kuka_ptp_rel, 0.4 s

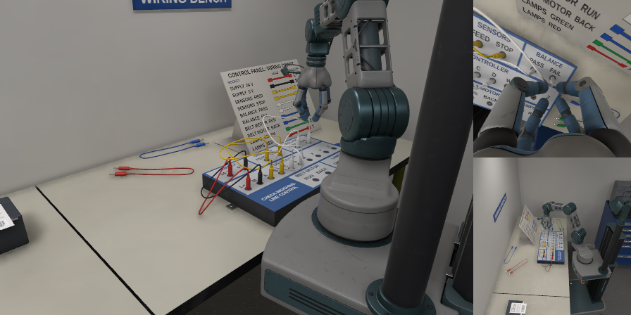R joints 76 -27 23 94 -1 63 71, 367 -470 964, 1 0 -100, -49 -87 0, 27, tips 0 -23 157, 23 0 157, 0 23 157, -23 0 157. Torso joints 580. Base. Camera -93 601 1317, 53 -75 -41, -82 -58 0

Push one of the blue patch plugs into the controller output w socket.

PTP_REL {A1 -1.52, A2 -0.96, A3 -8.87, A4 -1.54, A5 -5.01, A6 7.64, A7 -4.64}
GRIP(0.0)
SET_thumb({thumb_x 0.0, thumb_y 6.7, thumb_z -2.4})
SET_index({index_x -9.3, index_y 0.0, index_z -3.8})
SET_middle({middle_x 0.0, middle_y -9.7, middle_z -4.2})
SET_ring({ring_x 9.8, ring_y 0.0, ring_z -4.3})
